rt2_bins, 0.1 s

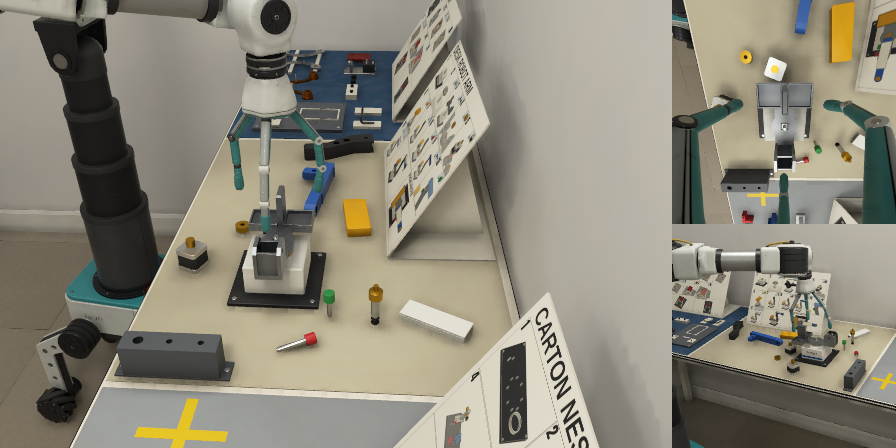R 549 -363 150, 1 -5 -100, 93 -36 3, 150, tips 0 -76 199, 64 37 200, -82 47 200. Base. Camera 848 -1228 686, -19 82 -55, 98 21 -1

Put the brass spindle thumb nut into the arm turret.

0 128 134 133 127 129 144 61 128 132 128 124 126 128 132 126 128 128 128 128
